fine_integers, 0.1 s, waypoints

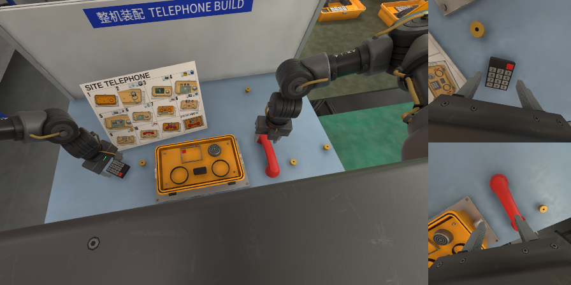R 400 -260 933, 0 0 -100, -26 -96 -1, 62. L 425 346 849, 0 0 -100, -84 55 0, 74. Base. Camera 112 -11 1559, 44 -8 -89, -17 -99 0
40018,-25975,93274,-31086,4157,-68,6196,42532,34583,84946,14931,-27617,-6,7420,0,0,0

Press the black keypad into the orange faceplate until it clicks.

40006,-25880,93208,-31088,4162,-63,6196,42609,34594,83926,14974,-27605,47,7420,-17,0,0
